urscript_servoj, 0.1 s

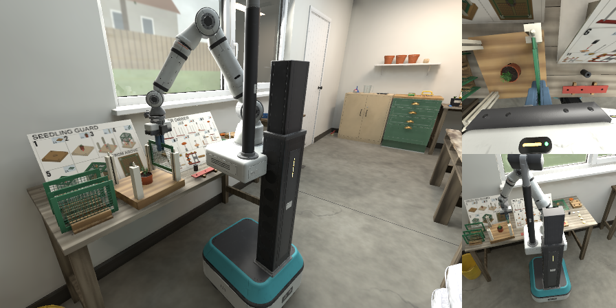R joints -60 23 124 0 32 48, 272 371 891, 0 1 -100, 20 -98 -1, 4. Torso joints 483. Base. Camera -638 767 1209, 69 -64 -35, -68 -73 0
servoj([-1.0498, 0.4091, 2.1615, 0.0082, 0.5639, 0.8398])
rq_move(245)
set_torso([0.483])
set_base([0.000, 0.000, 0.0000])

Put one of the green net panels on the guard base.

servoj([-1.0500, 0.4585, 2.1719, 0.0092, 0.5015, 0.8392])
rq_move(255)
